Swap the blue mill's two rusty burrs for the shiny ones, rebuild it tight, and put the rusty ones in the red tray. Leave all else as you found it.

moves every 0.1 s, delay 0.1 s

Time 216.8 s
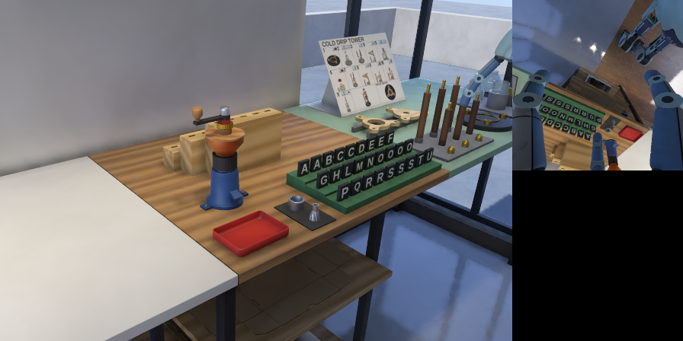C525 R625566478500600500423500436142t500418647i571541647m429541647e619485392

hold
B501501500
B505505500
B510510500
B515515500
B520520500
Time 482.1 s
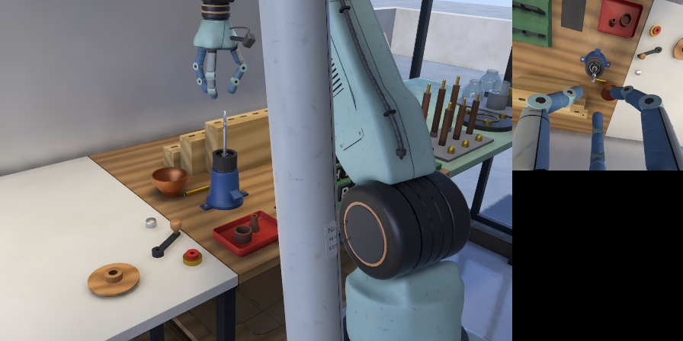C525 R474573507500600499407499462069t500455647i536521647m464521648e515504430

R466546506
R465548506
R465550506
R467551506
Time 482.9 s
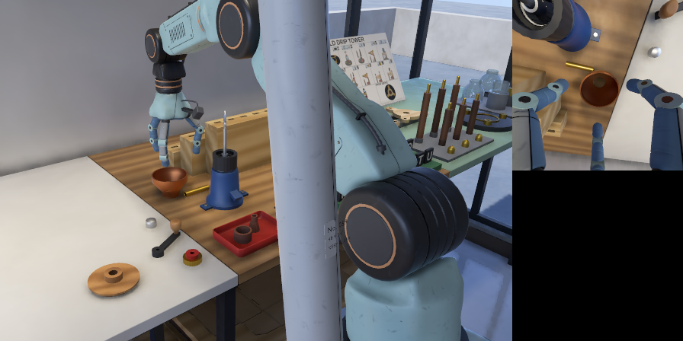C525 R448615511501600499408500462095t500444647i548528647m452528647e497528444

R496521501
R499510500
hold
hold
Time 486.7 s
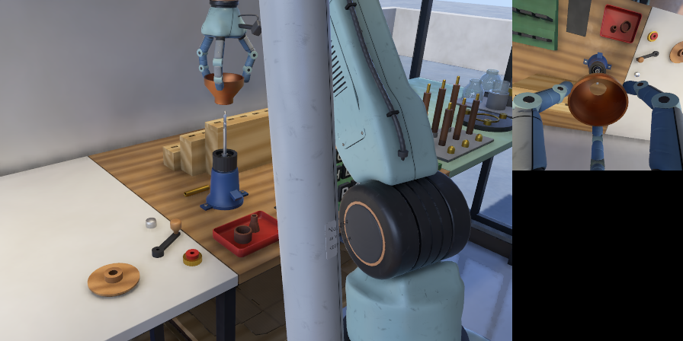C525 R482568506500600500408500462082t500451647i543525646m457525647e519500427

R500555500
R500546500
R500530500
R500517500
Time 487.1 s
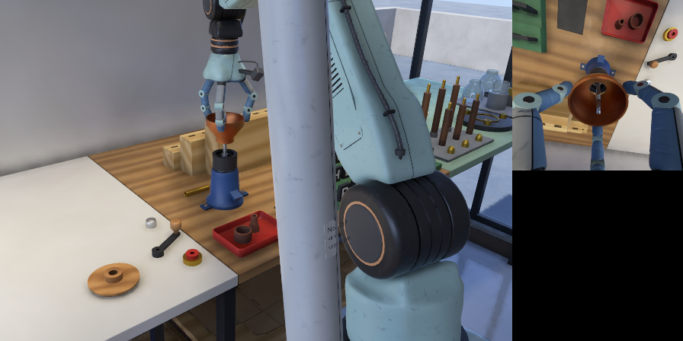C525 R482590506500600500408500462082t500451647i543525646m457525647e517503430

R500508500
hold
hold
hold
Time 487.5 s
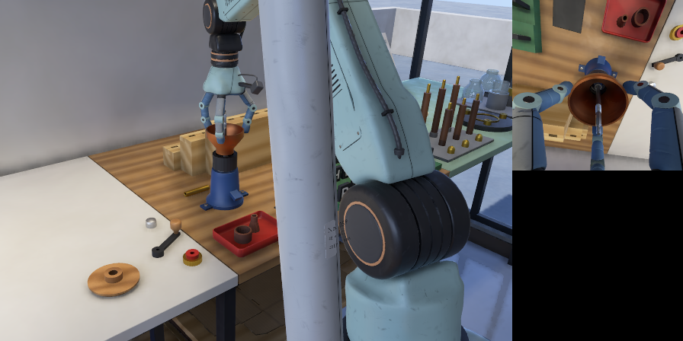C525 R482593506500600500408500462082t500451647i543525646m457525647e517503431

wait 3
R500501500
R500503500
R500504500500500501500
R500505500
R500504499
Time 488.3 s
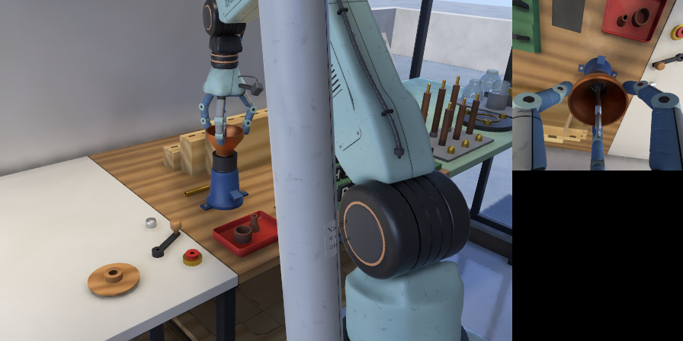C525 R482595506499600500408499462082t500451647i543525646m457525647e517503431

R500505499
R500504500
R500504500
hold
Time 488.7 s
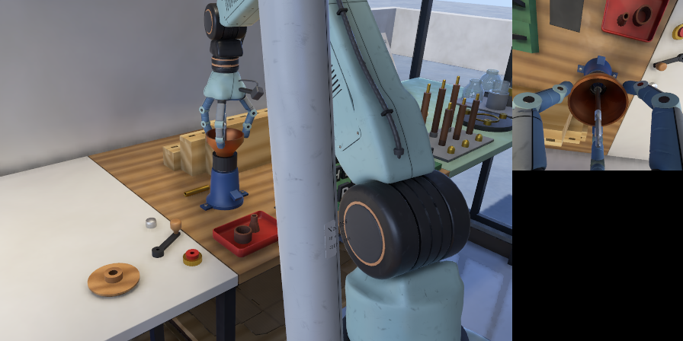C525 R482597506499600500408499462082t500451647i543525646m457525647e516504431

hold
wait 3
R500501500500502500500t500504500i494497500m506497500
Rt500501500i500500501m500500501
R500501500500503500500t500498500i502501500m498501500
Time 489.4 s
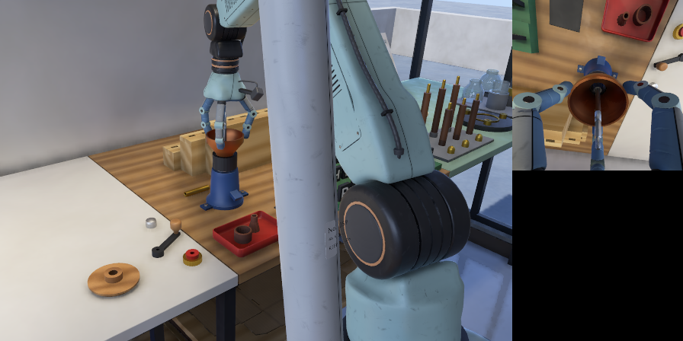C525 R482597506499600500407499463083t500451647i543525647m457525647e516504431

R500500500t500496500i503502500m497502500
R500492500500499500500t500493500i505503500m495503500
R500480500501496498500i504502500m496502500
R499466500503495494500t500497500
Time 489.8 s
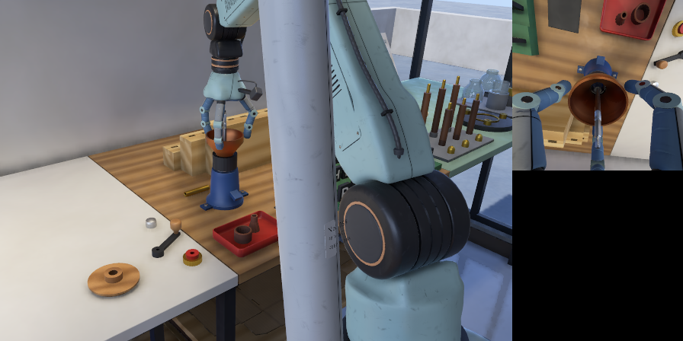C525 R482594506500600500407500463093t500445647i547527647m452527647e517503430

R498457500504495490500
R497461500504496489500
R493472501505496490500
R482489504505495490500
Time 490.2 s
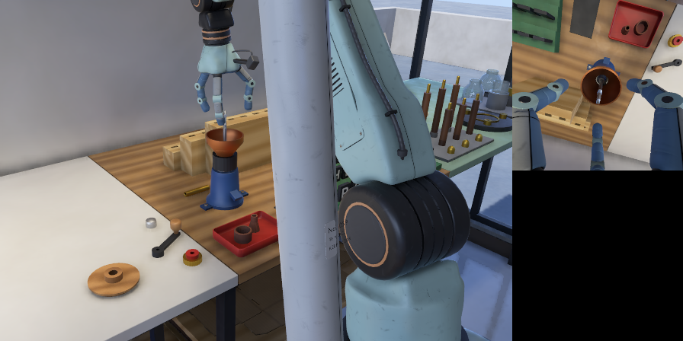C525 R481578506513599506411515457096t500444647i549528647m451528647e514501427

R472505508506495488500
R464521511509494485500
R464534510511492483500
R471547506512492482500
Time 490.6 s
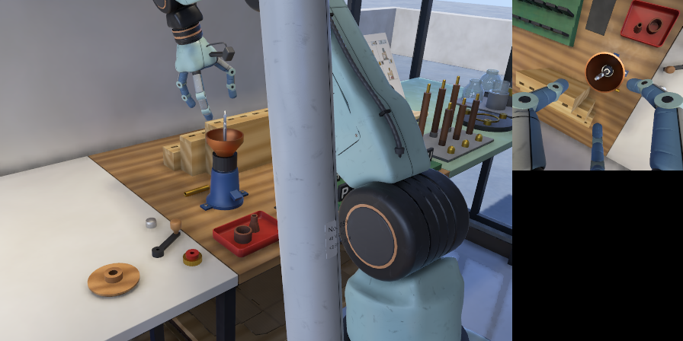C525 R469582510531593519420536453096t500444647i549528647m451528647e501511431

R478557504513492482500
R485563503512492484500
R490564501510493488500
R495560501506496493500
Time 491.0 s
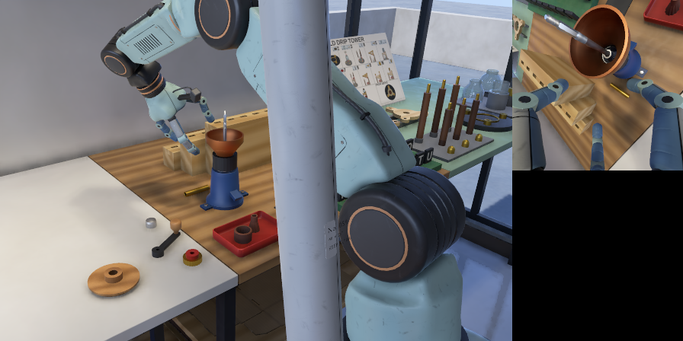C525 R461606512550578538438563453096t500444647i549528647m451528647e488526434

R498552500
R499539500
R500525500
R500512500
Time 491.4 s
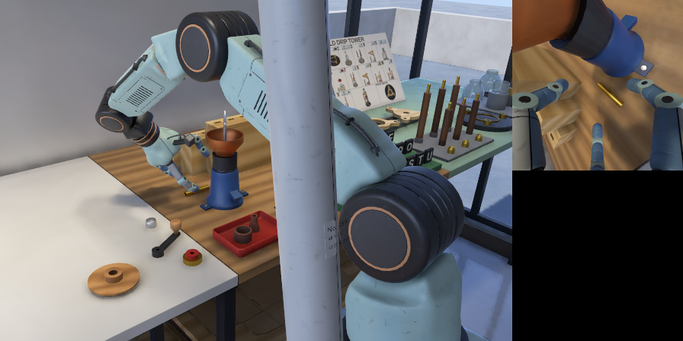C525 R460626512552574542442567454096t500444647i549528647m451528647e483535437

hold
hold
hold
hold
Rt500510500i494497500m506497500
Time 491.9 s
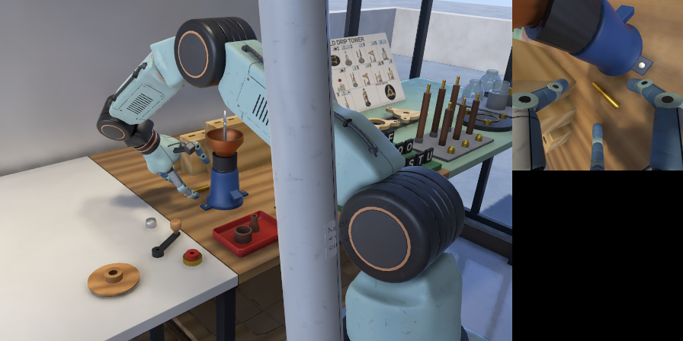C525 R460628512552575542442567454096t500444647i549528647m451528647e483536437

Rt500503502
Rt500507500
Rt500511499i496498501m504498501
Ri496498501m504498501
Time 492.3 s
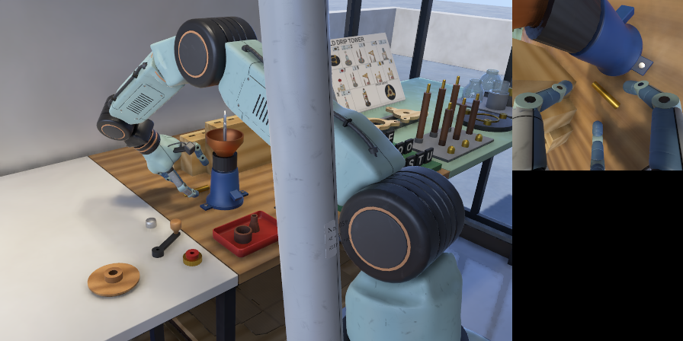C525 R460628512552575542442567454081t500454647i543525647m457525647e483536437

Rt500511498m504498500
Rt500511497i496497500m505497500
Rt500511497i496497500m505497500
Rt500510496i496497500
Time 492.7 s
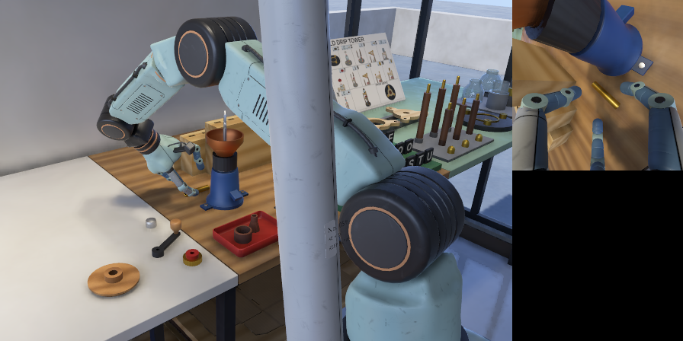C525 R460628512552575542442567454063t500469644i538522648m462522648e483536437

Rt500510496i496498500m504498500
Rt500510496i496498500m504498500
Rt500508497i496498500m504498500
Rt500518493i489494500m511494500
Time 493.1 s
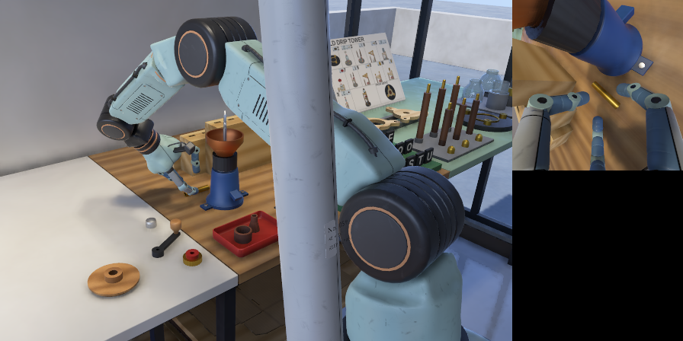C525 R460628512552575542442567454048t500481639i534519648m467519648e483536437

R501501501t500517492i489494499m511494499
Rt500516492i489494499m511494499
R501501501t500515492i493496499m507496499
R501501500t500513493
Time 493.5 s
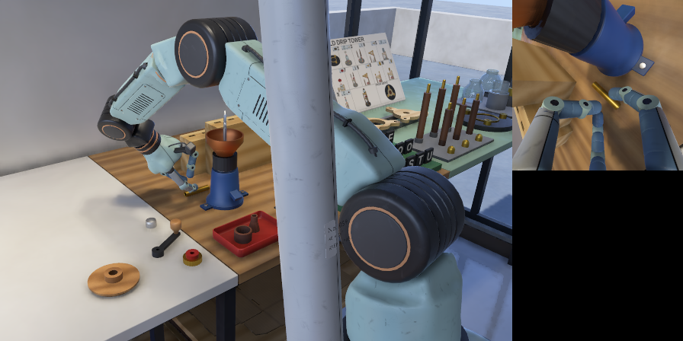C525 R461628512552575542442567454018t500502629i522513647m479513647e484536437

R502501501t500513492
R502501501t500512491
Rt500513484
R501501500t500513484
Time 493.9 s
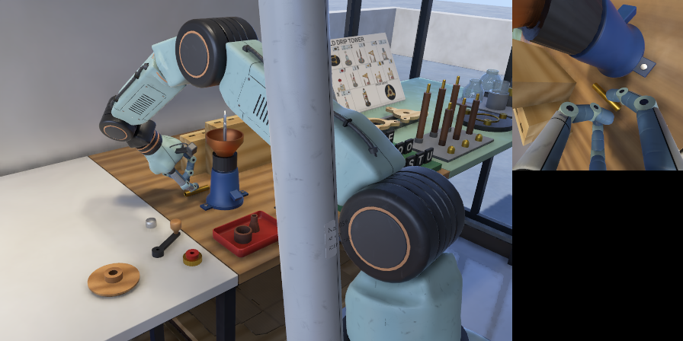C525 R461629513552575542442567454027t500519617i520512647m481512647e484536437

R501501501500499500500t500508488
R502501501t500503492
R502501501t500501495
Rt500500495
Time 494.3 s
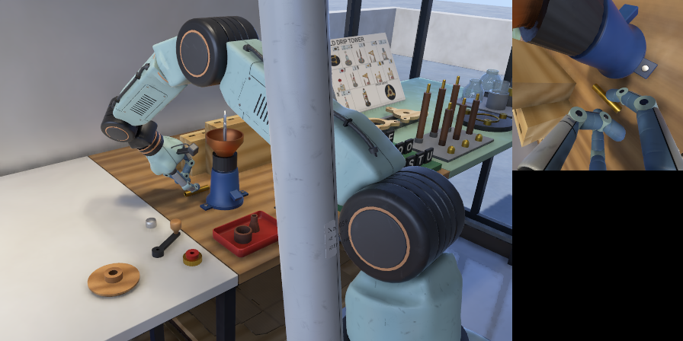C525 R462629513552575542442567453032t500527603i520512647m481512647e484535437

Rt500500496
hold
hold
Ri496498500m503498500
Rt500501501
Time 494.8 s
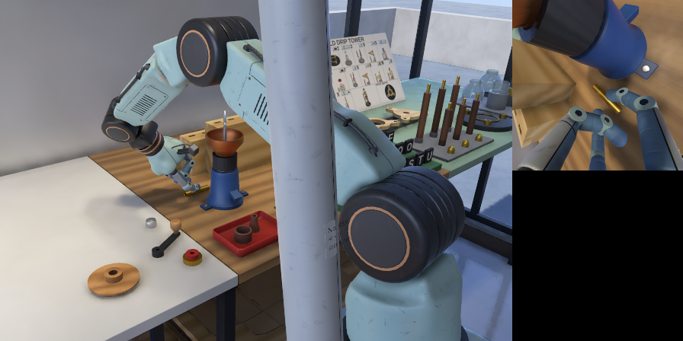C525 R462629513552575542442567453032t500527599i519511647m481511647e484535437

hold
Rt500501502i499499500
Rt500500502
Rt500500502
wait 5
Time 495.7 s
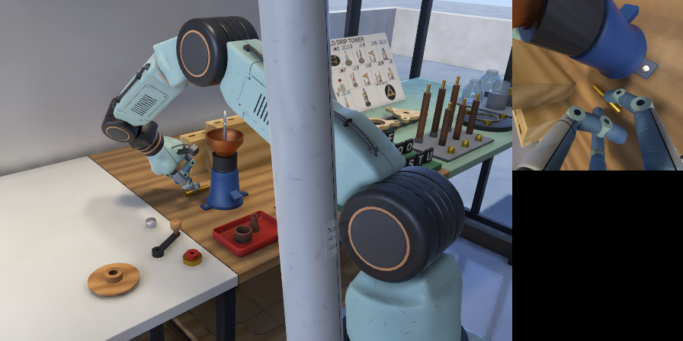C525 R462629513552575542442567453028t500528603i517509647m484510647e484535437

R500504500
R500508500
R499510500
R499510500
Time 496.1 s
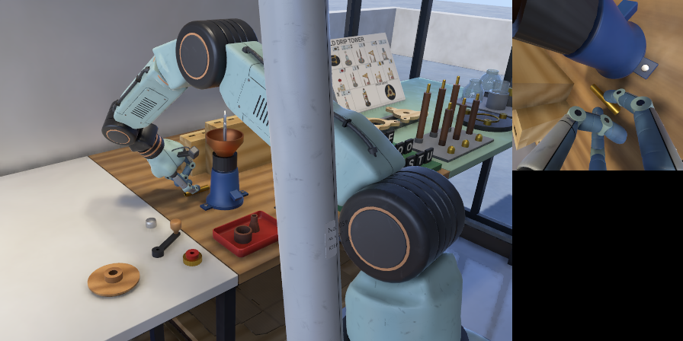C525 R462632513552575542442567453028t500528602i517509647m484510647e484537438

R500509500
R501508500
hold
R500501500
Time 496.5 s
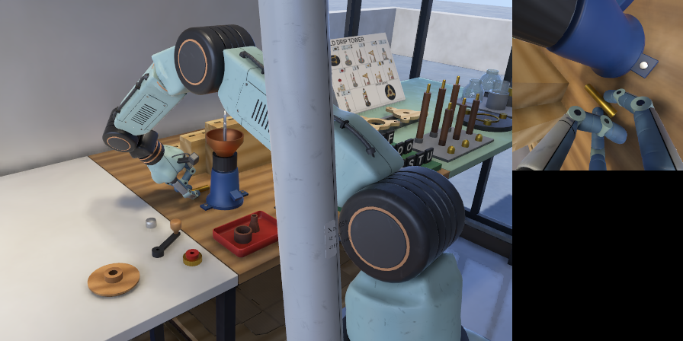C525 R462635513552575542442567453028t500528603i517509647m484510647e483539438

hold
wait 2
R500501500
hold
hold
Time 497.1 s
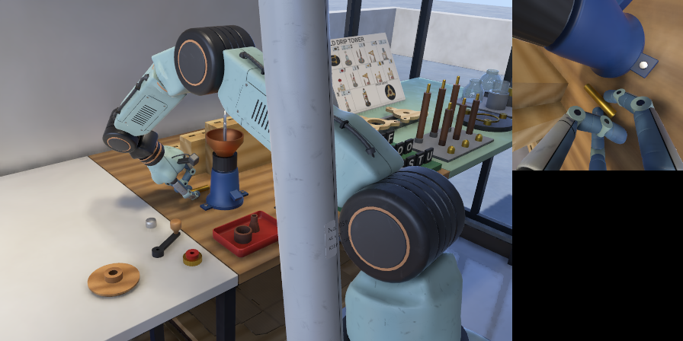C525 R462635513552575542442567453028t500528603i517509647m484510646e483539438

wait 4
R500501500
hold
Ri500501500
hold
Ri500502501
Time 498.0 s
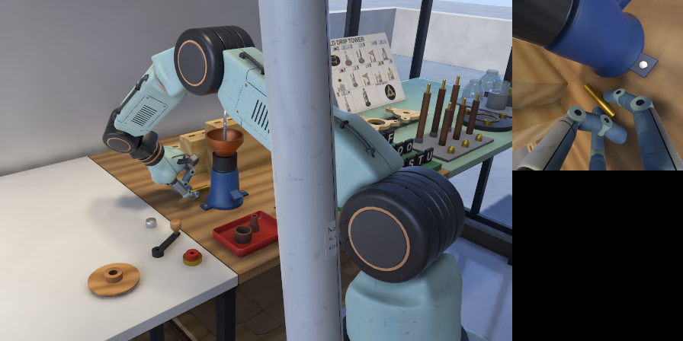C525 R462635513552575542442567453028t500528602i516509647m483509647e483539438

Ri500503501m499501501
hold
Ri500504501m499502501
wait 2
Ri495497501m505497501
hold
Ri497498500m504498500
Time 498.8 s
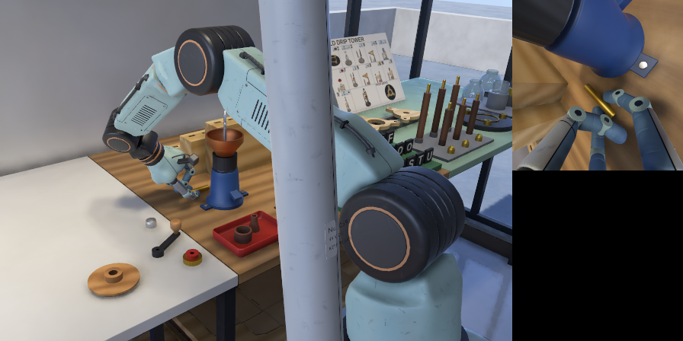C525 R462635513552575542442567453024t500528603i514507648m486507648e483539438

Ri499501501m500501501
Rm500502501
Ri499501501m499502501
Ri500501501
Ri501502501m499503501
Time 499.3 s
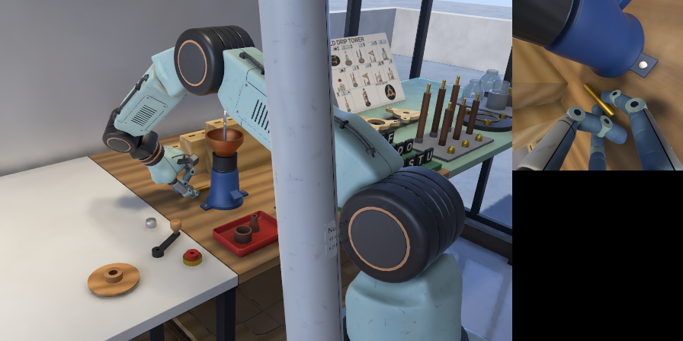C525 R462635513552575542442567453023t500528603i513507649m486507648e483539438

Rm498503501
Ri502502501
Rm497503501
Ri503503501
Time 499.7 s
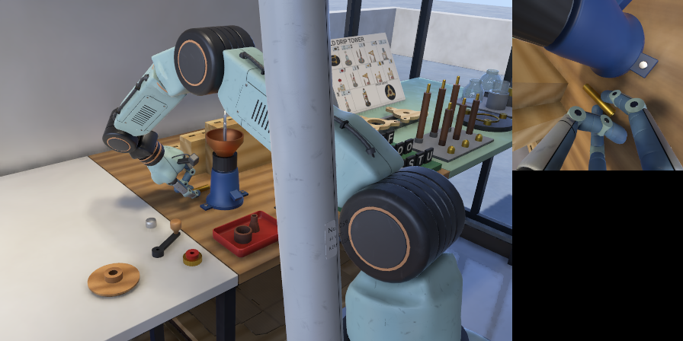C525 R462635513552575542442567453024t500528602i513507649m485507649e483539438

Ri492496497m507497498
Ri489495495m510495496
Rm510496496
Ri492499496m508498496
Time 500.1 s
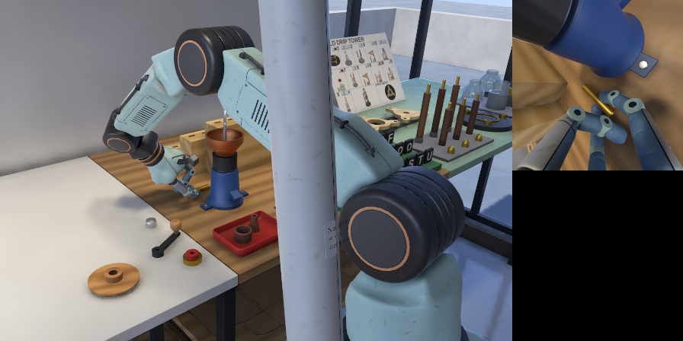C525 R462636513552575542442567453020t500528603i511504648m487505648e483539438

Rm508499497
Ri493501497
Rt500500499
hold
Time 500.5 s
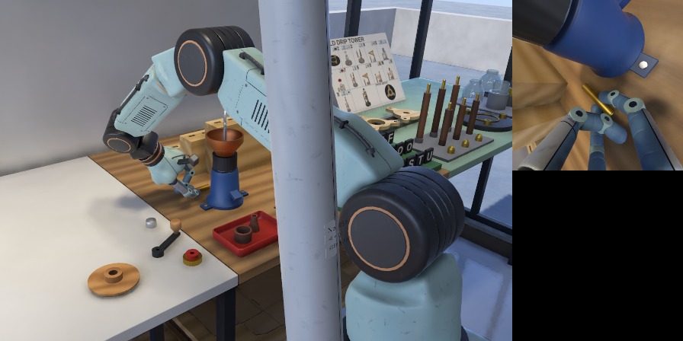C525 R462636513552575542442567453020t500528602i511505647m487505648e483539438

hold
hold
R500499500
R500497500
R500495500
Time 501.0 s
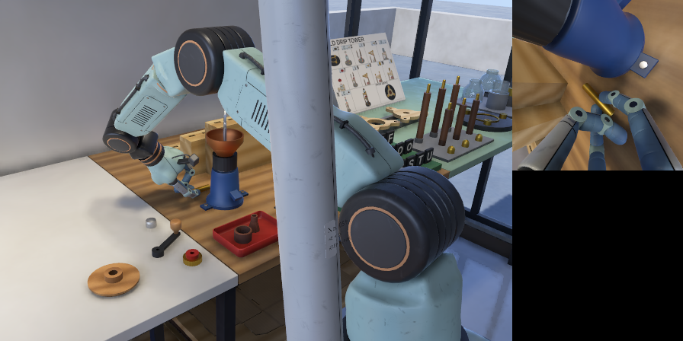C525 R462635513552575542442567453020t500528602i511505647m487505648e483539438

R500493500
R499491499
R498489498
R496487497
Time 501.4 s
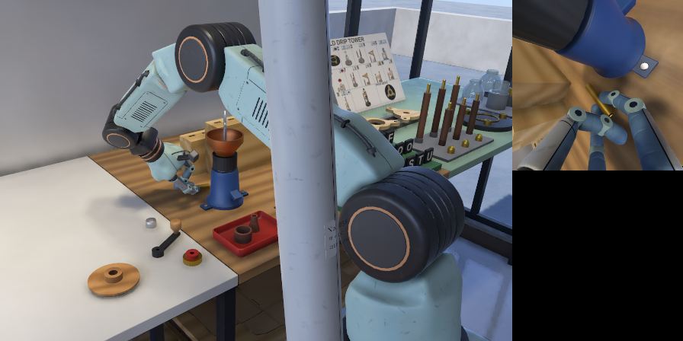C525 R462632513551575542442567453020t500528602i511505647m487506648e484537437

R495486496
R494485496
R495486496
R496488496
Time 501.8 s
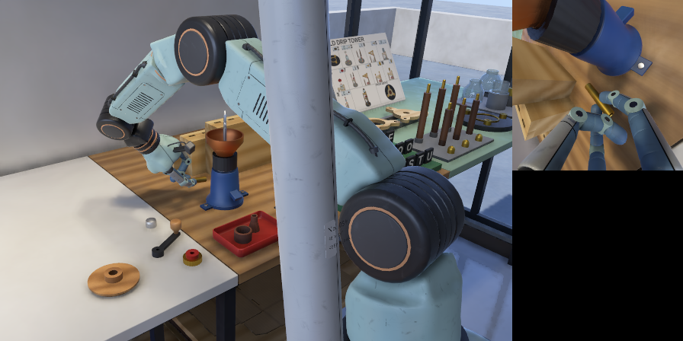C525 R459626511551575542442567453021t500528602i511505647m487506648e484534436

R496490496
R497493497
R498495499
R500498500
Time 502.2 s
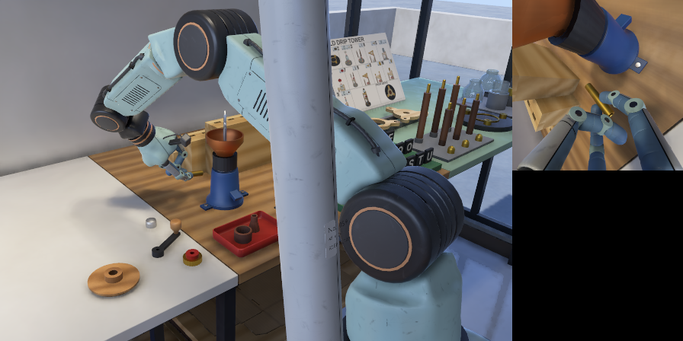C525 R458622510551575542442567453021t500528602i511505647m487506648e484532434

hold
hold
hold
hold
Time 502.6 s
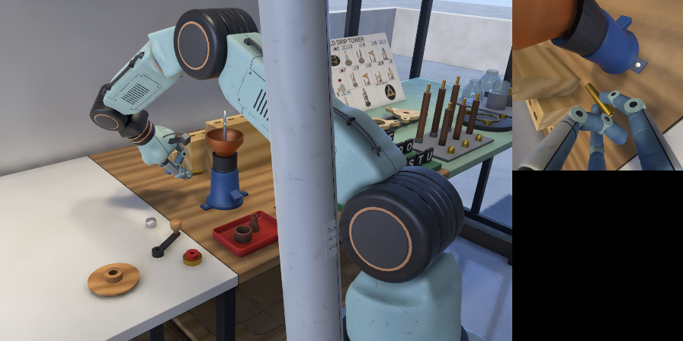C525 R458622510551575542442567453020t500528602i511505647m487506648e484532434

R498500499
R495500499499500500500
R492500498498500502500
R490499498496500505500
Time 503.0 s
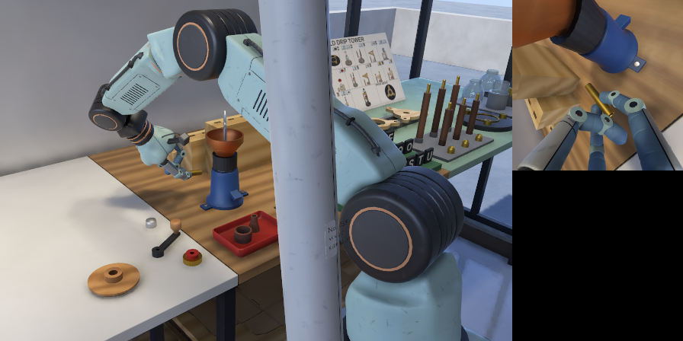C525 R457622510551575541442566452021t500528602i511505647m487506648e483533434

R488498497493500509500
R486498497490500512500
R484499496486500516500
R483500496483500520500
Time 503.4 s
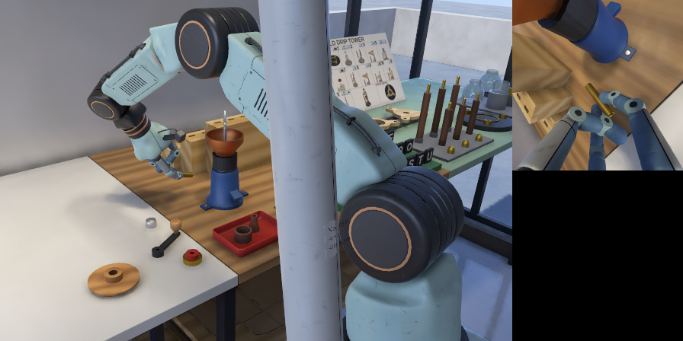C525 R450622508539586532433550445020t500528602i511505647m487506648e486531436

R483499497482500522500
R482499497481500524500
R481501497480500524500
R480502497479500525500
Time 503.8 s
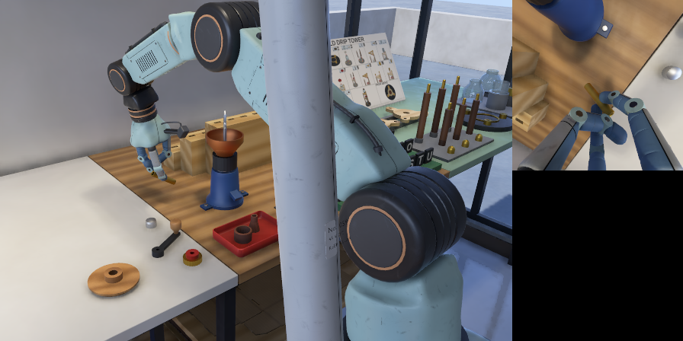C525 R442622506509599507423511437021t500528602i511505647m487506648e492531441

R481502497478500526500
R482503496479500525500
R483503496481500524500
R484504496482500522500
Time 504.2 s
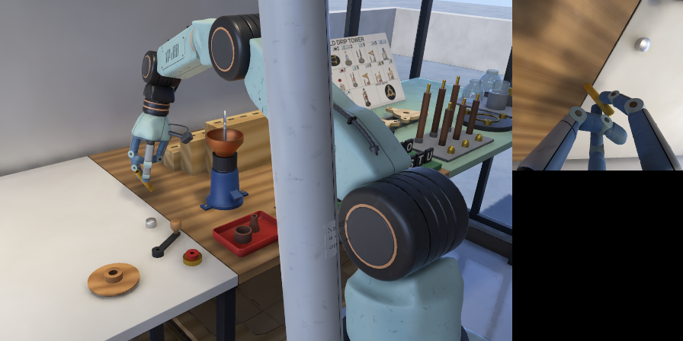C525 R432623503473594477427465441021t500528602i511505647m487506648e497539450

R487504497485500518500
R490504498488500515500
R493502498491500512500
R495501499494500508500
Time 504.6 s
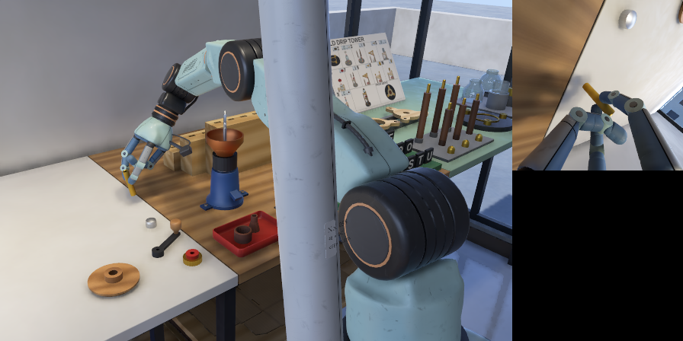C525 R426624502451578460440437451020t500528602i511505647m487505648e499549456

hold
R499500500499500501500
hold
hold
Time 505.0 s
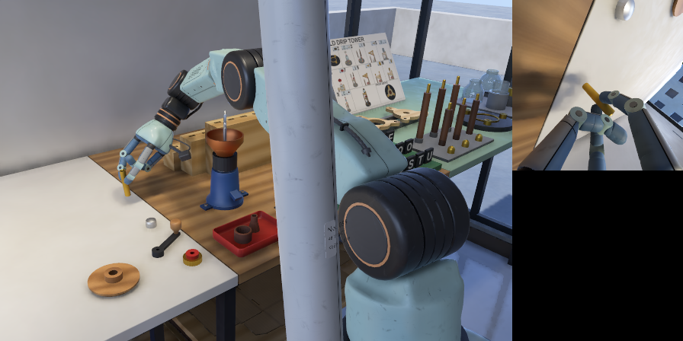C525 R425623502448574458443433453021t500528602i511505647m487505648e499551456

hold
hold
hold
R501507500495500506500
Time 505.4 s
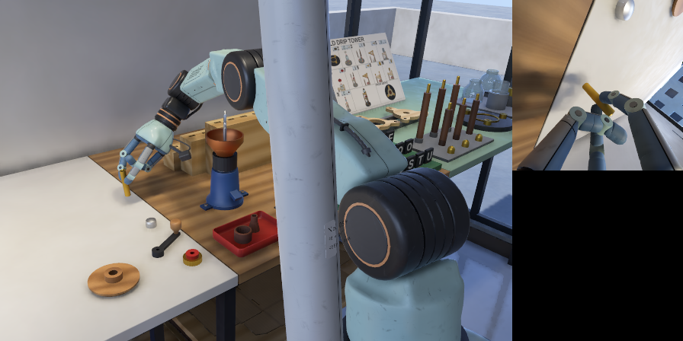C525 R425623502448574458443432453020t500528602i511505647m487505648e499551456

R501514500491500510500
R501516501493500508500
R500511500
R500506499
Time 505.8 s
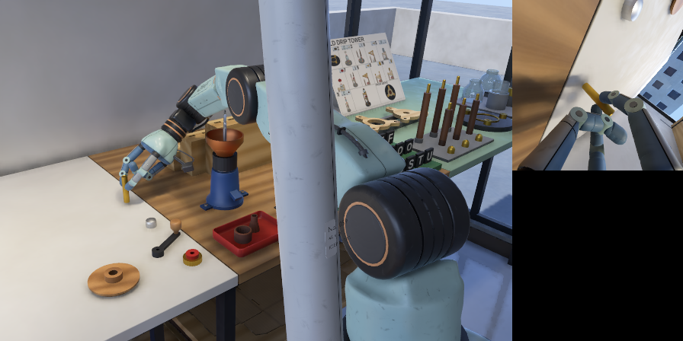C525 R425629502441564452450423459020t500528602i511505647m487505648e501559459

hold
hold
hold
hold
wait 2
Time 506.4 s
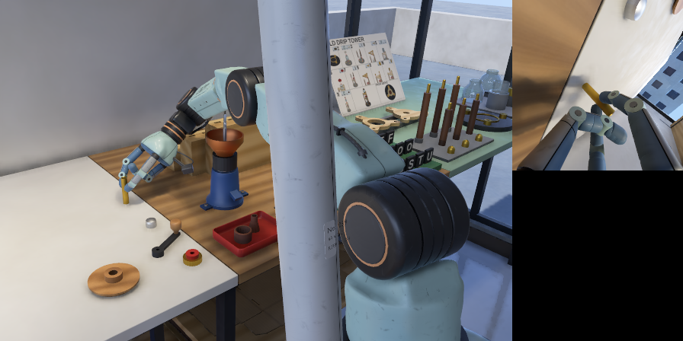C525 R425629502440564452450423459020t500528602i511505647m487505648e501559459

hold
R501503500
hold
hold
hold
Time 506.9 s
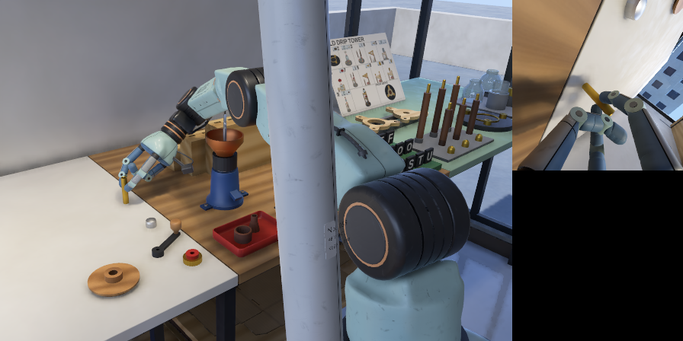C525 R425629502440564452450423459021t500528602i511505647m487505648e501559459

hold
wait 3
R502504499
R502505499
hold
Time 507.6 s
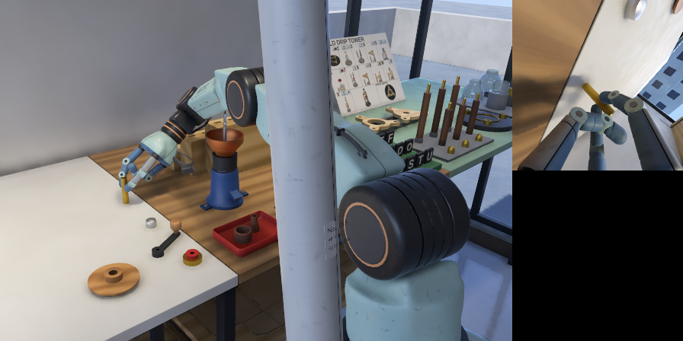C525 R425629502440564452450423459020t500528602i511505647m487505648e501559459

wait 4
R502505499
hold
hold
R502506499
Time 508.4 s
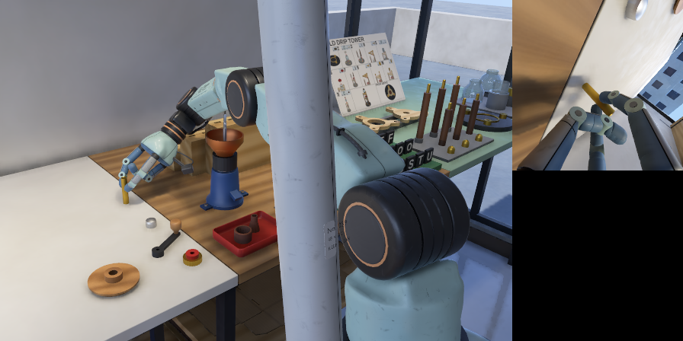C525 R425629502440564452451424459020t500528602i511505647m487505648e501559459

hold
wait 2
R501503498498500499500
R500501497
R497498496
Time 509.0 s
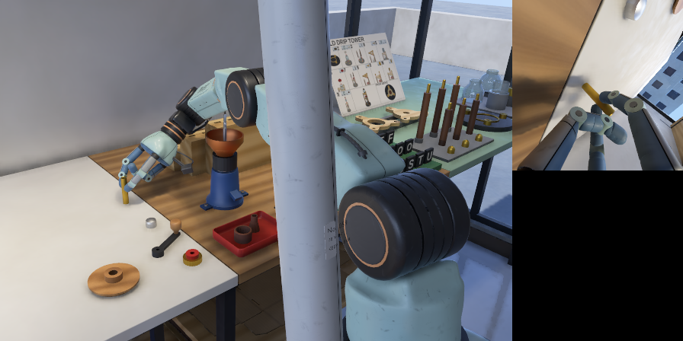C525 R425629501441564451450423460021t500528602i511505647m487505648e501559459

R494494494
R490492490
R487494486
R484497483
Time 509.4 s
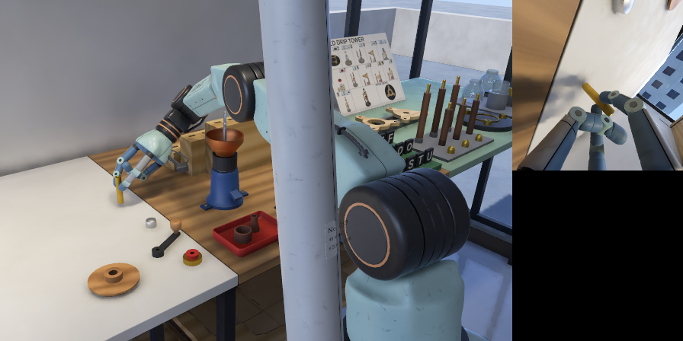C525 R421626497441564451450423460020t500528602i511505647m487505648e499555457

R482499481
R481500480
R483500481
R486501485
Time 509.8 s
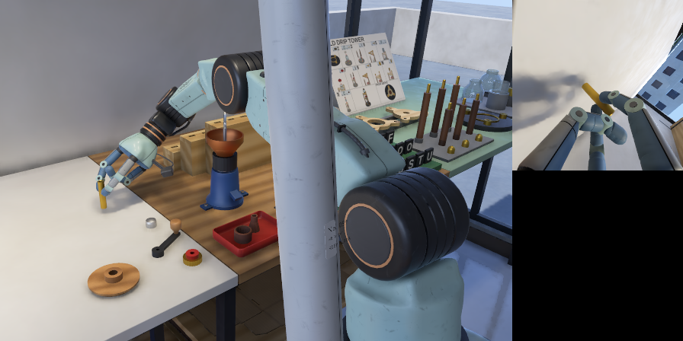C525 R413626489441564451450423460020t500528602i511505647m487505648e495551453

R490503489
R493503492
R496502496
R498501498
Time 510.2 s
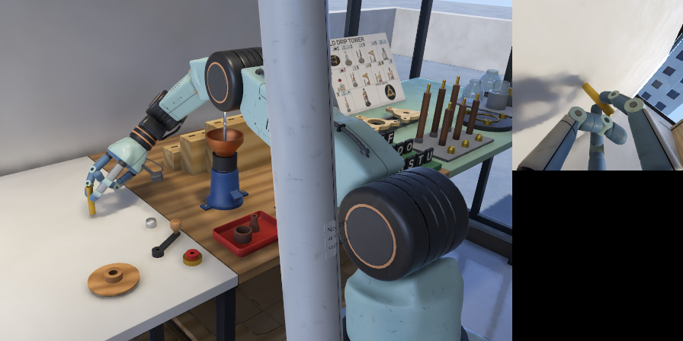C525 R410627485441564451450423460021t500528602i511505647m487505648e493550452

hold
R500500500
hold
hold
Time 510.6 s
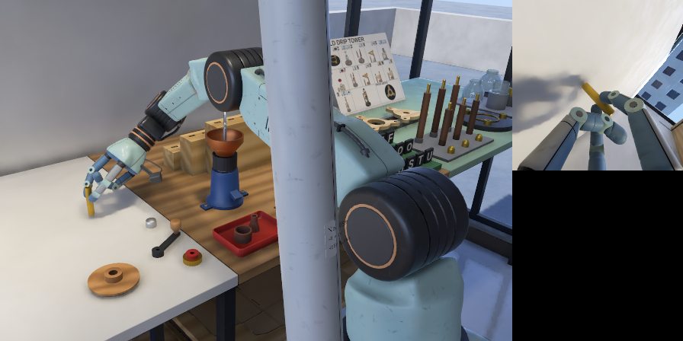C525 R410627485441564451450423460020t500528602i511505647m487505648e493550452

R500502500
R500503500
R500504500
R500504500
R500503500
